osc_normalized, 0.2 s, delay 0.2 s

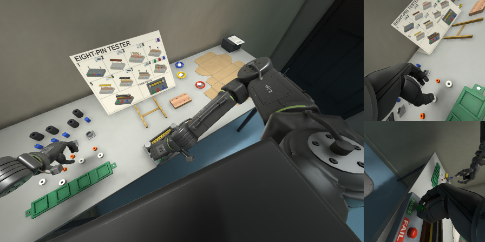R 311 -10 861, 29 2 -96, -5 100 0, 10, tips 13 29 104, 20 52 105, 5 51 105, -8 36 47, -18 35 43. L 414 296 936, 0 0 -100, -98 20 0, 28, tips 13 -19 104, 20 -60 105, 5 -60 106, -8 -34 55, -18 -33 50. Base. Camera 115 -26 1438, 47 -21 -86, -40 -92 0

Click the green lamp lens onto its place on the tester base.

[0.022, 0.009, -0.026, 0.038, 0.067, 0.000, 1.00, 0.000, 0.000, 0.000, 0.000, 0.000, 0.000, 0.000, 0.000, 0.000, 0.000, 0.000, 0.000, 0.000, 0.000, 0.000, 0.000, 0.000, 0.000, 0.000, 0.000, 0.000, 0.30, 0.000, 0.000, 0.000, 0.000, 0.000, 0.000, 0.000, 0.000, 0.000, 0.000, 0.000, 0.000, 0.000, 0.000, 0.000, 0.000, 0.000, 0.000]
